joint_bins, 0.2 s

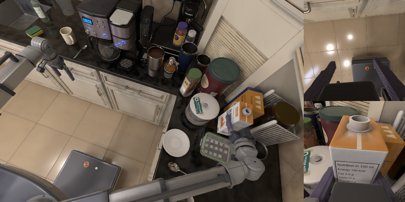R joints 59 137 178 62 -64 -77, 637 -775 1117, 91 3 -42, 4 -100 0, 57. L joints 0 70 116 0 -90 0, 637 170 981, 0 0 -100, 0 -100 0, 80. Torso joints 730. Camera 287 -441 1725, 45 9 -89, 32 -95 7

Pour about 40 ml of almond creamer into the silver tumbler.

136 116 116 129 121 125 174 128 128 128 128 128 128 255 128
